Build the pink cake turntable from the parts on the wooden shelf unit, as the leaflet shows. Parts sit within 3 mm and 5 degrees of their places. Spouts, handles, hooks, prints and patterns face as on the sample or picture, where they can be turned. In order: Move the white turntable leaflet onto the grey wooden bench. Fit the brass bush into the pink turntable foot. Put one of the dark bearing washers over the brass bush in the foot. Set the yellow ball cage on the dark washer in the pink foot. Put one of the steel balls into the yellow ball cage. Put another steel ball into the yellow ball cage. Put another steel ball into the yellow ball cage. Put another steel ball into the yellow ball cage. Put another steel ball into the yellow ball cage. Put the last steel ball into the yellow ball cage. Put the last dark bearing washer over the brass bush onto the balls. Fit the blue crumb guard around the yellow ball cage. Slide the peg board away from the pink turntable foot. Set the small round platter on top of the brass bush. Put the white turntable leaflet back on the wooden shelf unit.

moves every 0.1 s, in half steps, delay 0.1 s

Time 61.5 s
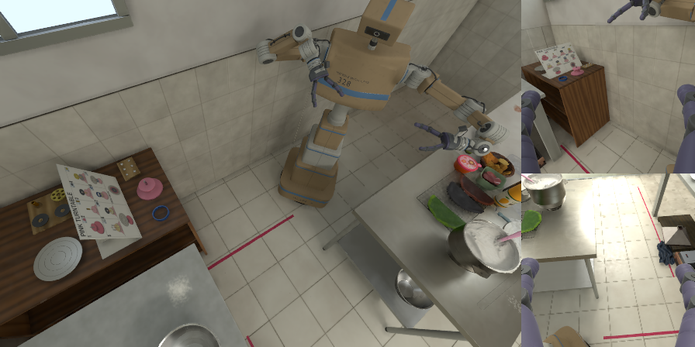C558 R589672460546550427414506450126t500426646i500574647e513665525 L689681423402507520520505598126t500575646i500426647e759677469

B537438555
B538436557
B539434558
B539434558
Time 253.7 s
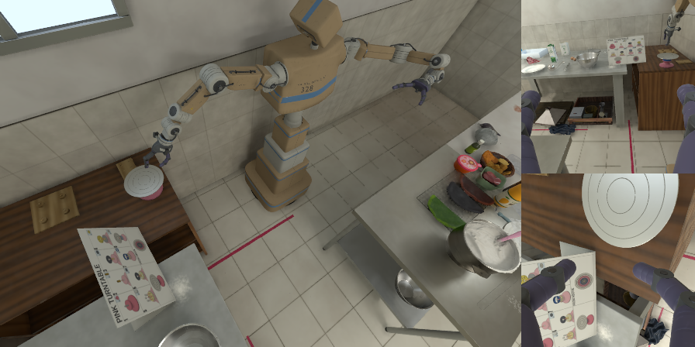C558 R400738406456584470568554551060t500460646i500536647e470648456 L700681490421507439439505579126t500575646i500426647e713676571

R580466436509496485500t500499500
R584464434509498485500
R581466438509498485500
R574468444508498486500
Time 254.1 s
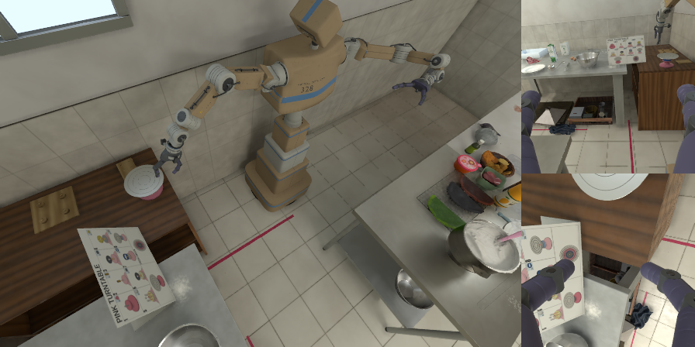C558 R417732392465590475571543555063t500460646i500539647e477645450 L700681490421507439439505579126t500575646i500426647e713676571

R560474455507498488500
R542480469505498491500
R522488484
R507494498
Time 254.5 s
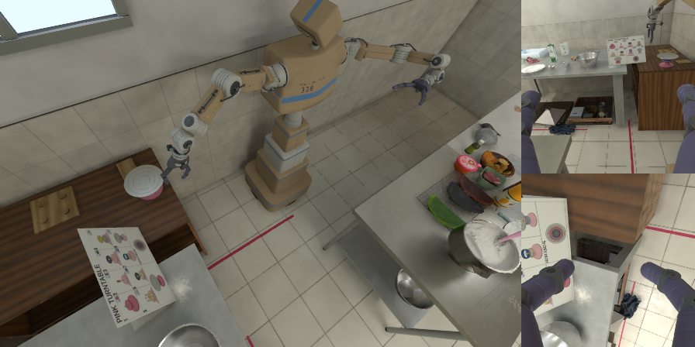C558 R426728385471593478573536558063t500460646i500539647e482645446 L701681490421507439439505579126t500575646i500426647e713676571

R500496503
hold
hold
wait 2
R501496506
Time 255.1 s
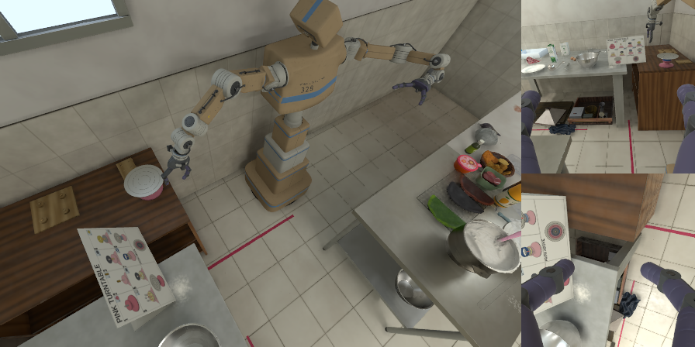C558 R426728384472593478573536558063t500460646i500539647e482645446 L700681490421507439439505579126t500575646i500426647e713676571

hold
hold
hold
B501498500
B504492500
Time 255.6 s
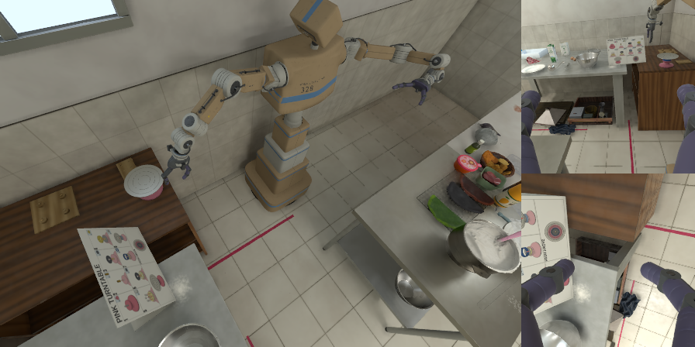C558 R427728385472593478573536558063t500460646i500539647e481645446 L700681490421507439439505579126t500575646i500426647e713676571

B508484500
R497500498 B513475500
B517467500
B520460500
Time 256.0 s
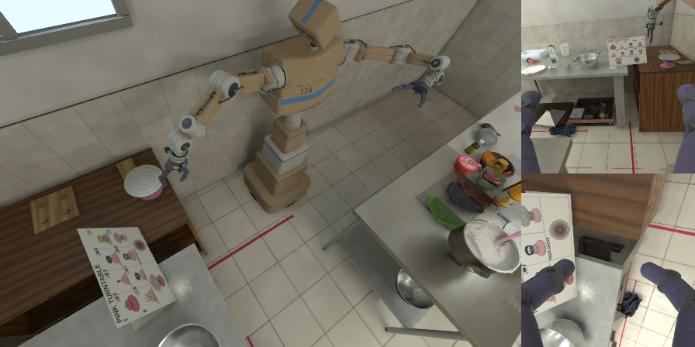C558 R423727377471593478573536558063t500460646i500539647e476646436 L697681483421507438439505579126t500575646i500426647e708676561

B524452500
B527447500
B529443500
B531439500
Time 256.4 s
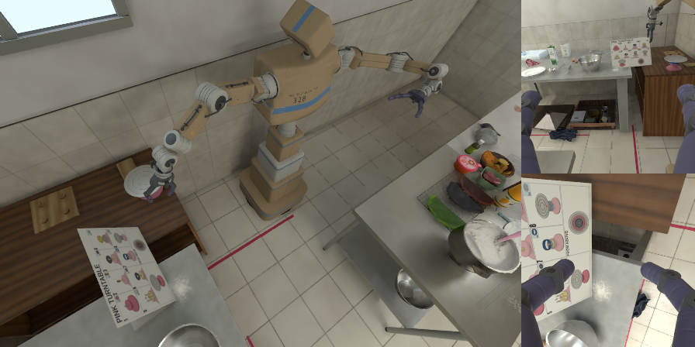C558 R411728357472593478573536558063t500460646i500539647e464645415 L685681463421507439439505579126t500575646i500426647e696676540

B532438500
B533436500
B533436500
B532438500
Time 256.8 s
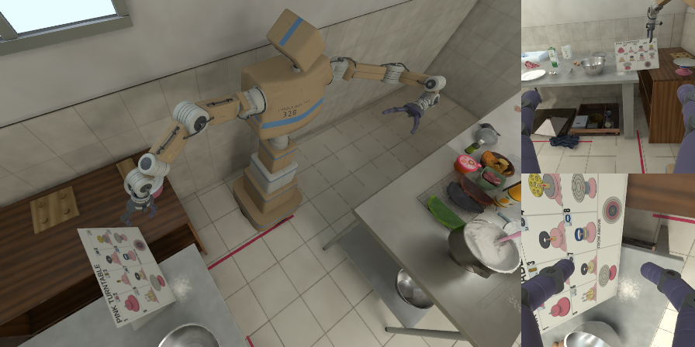C558 R397728331472593478573536558063t500460646i500539647e450645389 L671681437421507439439505579126t500575646i500426647e682676515

B531440500
B529444500
B525450500
B522455500
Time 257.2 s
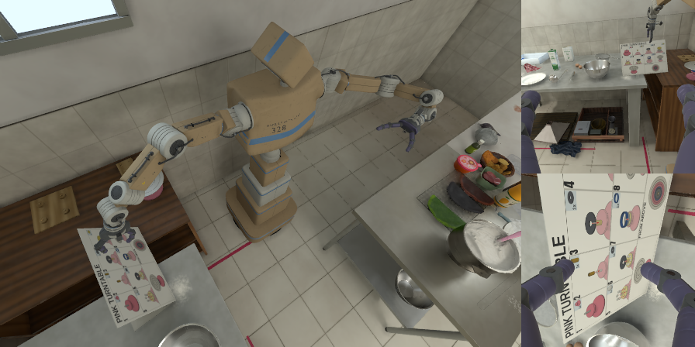C558 R383729307472594478573535558063t500460646i500539647e437645367 L657681413421507439439505579126t500575646i500426647e669676492

B519462500
B515472500
B511480500
B506488500
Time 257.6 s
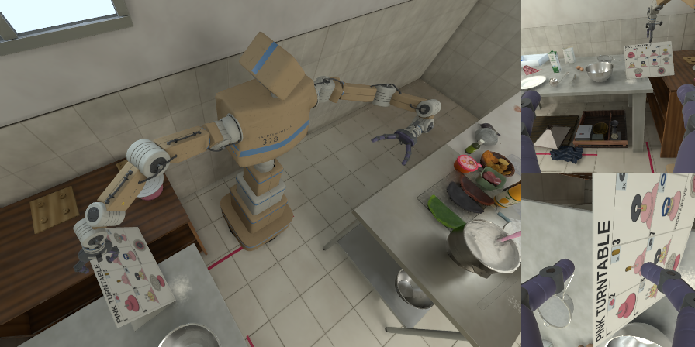C558 R375728293472593478573535558063t500460646i500539647e430644354 L649681399421507439439505579126t500575646i500426647e662676479

hold
hold
hold
hold
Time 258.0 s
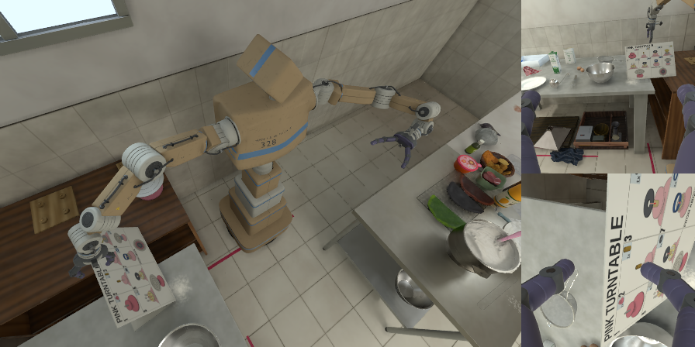C558 R374728291472593478573536558063t500460646i500539647e429645353 L648681398421507439439505579126t500575646i500426647e661676478

hold
hold
hold
hold
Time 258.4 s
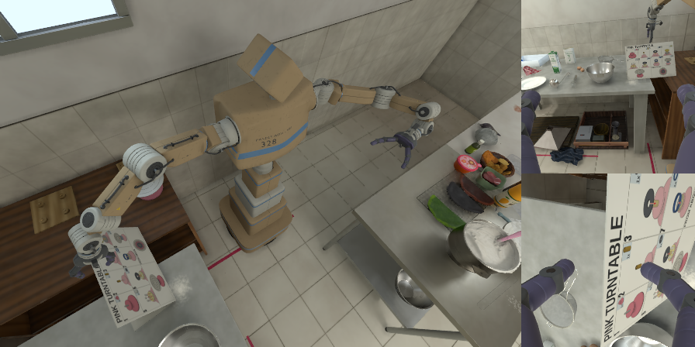C558 R374728291472593478573536558063t500460646i500539647e429645353 L648681397421507439439505579126t500575646i500426647e661676478

hold
hold
R494516501t500504500i500496500
R488538499t500512500i500488500
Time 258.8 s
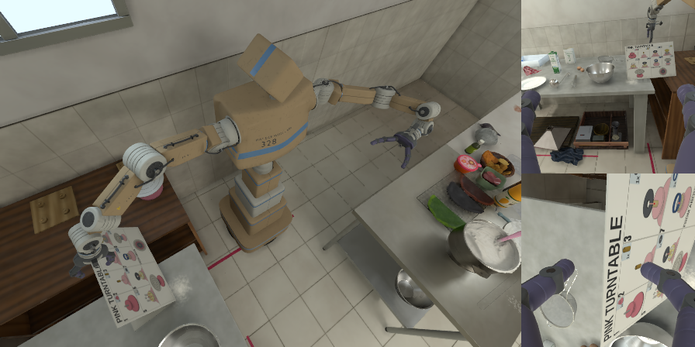C558 R374728291472593478573536558063t500460646i500539647e429646352 L648681397421507439439505579126t500575646i500426647e661676478

R487556500500502500500t500505500i500496500
R492560501t500509498i500486497
R496556502t500504500i500495500
R500544503t500511498i500484496
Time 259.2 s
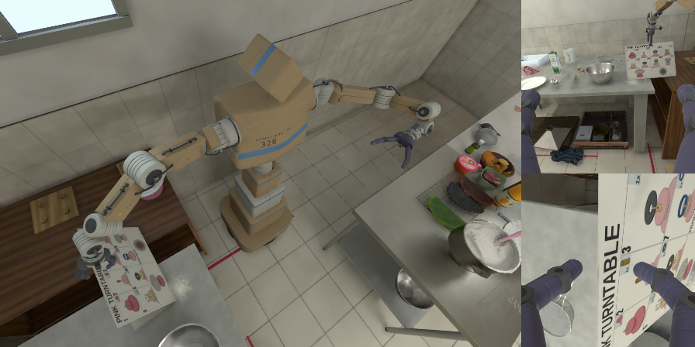C558 R372740290472594479574535557042t500470645i500528646e427656350 L648681397421507439439505579126t500575646i500426647e661676478

R500522503497500500500t500501501i500501501
hold
hold
hold
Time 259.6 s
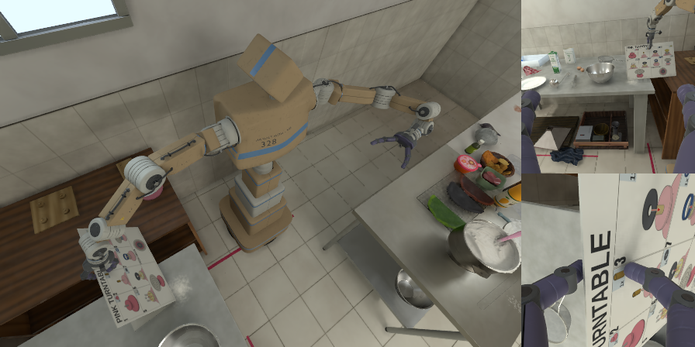C558 R372745290471593478574536557036t500473646i500526646e426658350 L648681397421507439439505579126t500575646i500426647e661676478

Rt500505500i500495500
Ri500495500
Rt500505500i500495500
Rt500505500i500495500
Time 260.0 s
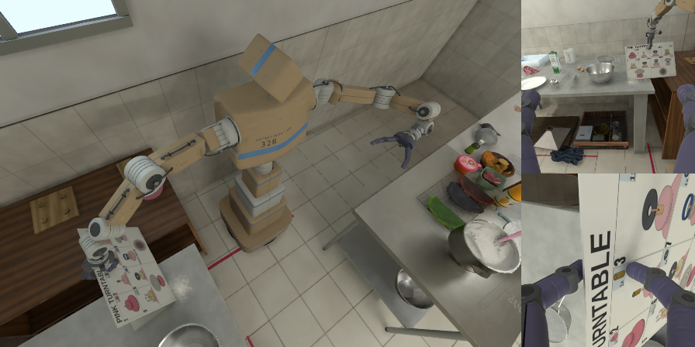C558 R372745290472593478574536557030t500477646i500523647e426658350 L648681397421507439439505579126t500575646i500426647e661676478

Rt500505500i500495500
Rt500505500i500495500
Rt500501500i500499500
Rt500507497i500489496
Rt500514494i500478491
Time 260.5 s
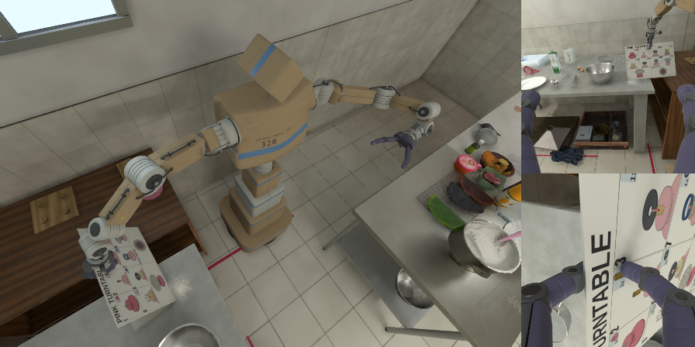C558 R372745290472593478574536557022t500481646i500519647e426658350 L648681397421507439439505579126t500575646i500426647e661676478

Rt500520491i500471486
Rt500518492i500472487
hold
hold
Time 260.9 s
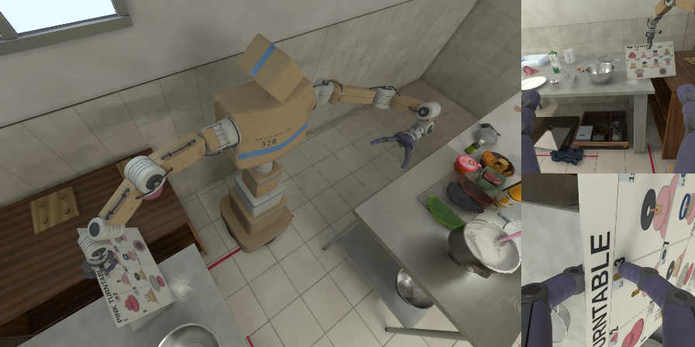C558 R372744290473594479574535557017t500484644i500517646e426658350 L648681397421507439439505579126t500575646i500426647e661676478

Rt500516494
hold
R499502504
R507500508
R513496513499500502500
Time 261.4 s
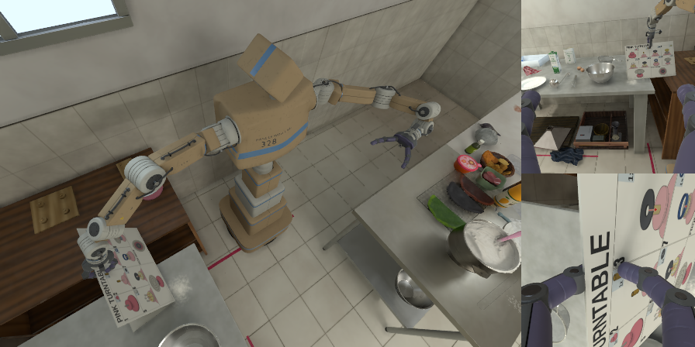C558 R372744291473594479574534557017t500484644i500517646e426657350 L648681397421507439439505579126t500575646i500426647e661676478

R521494519
R527490524499500502500
R535488530500500500500
R541484535501500498500i500478489
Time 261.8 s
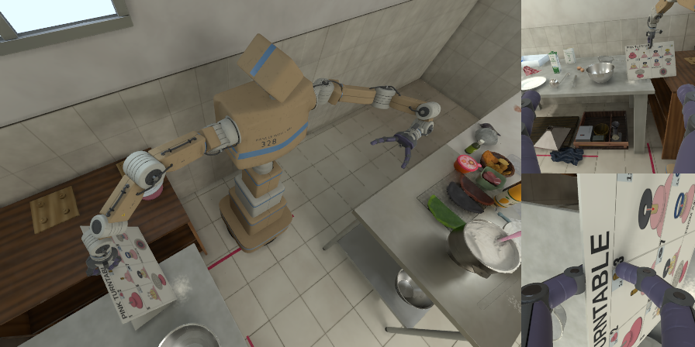C558 R377743294473594479575534557012t500485644i500513644e427649352 L648681397421507439439505579126t500575646i500426647e661676478

R543486539502500497500
R543486539504500495500i500482491
R540490536504500495500
R534492531502500497500t500513495i500482493
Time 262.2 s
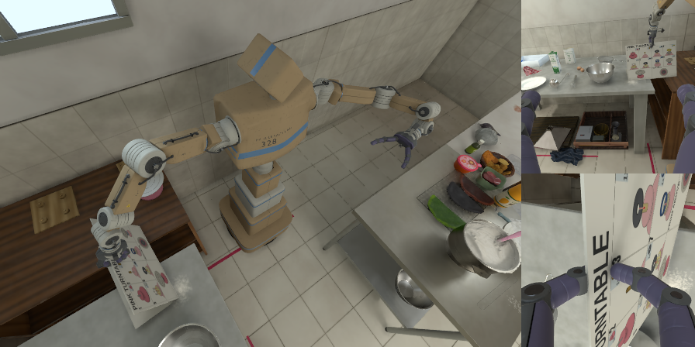C558 R386739301477596482576530558003t500489643i500509642e430640356 L648681397421507439439505579126t500575646i500426647e661676478

R526492525502500497500
R521494519
R510496513t500515494i500484493
hold
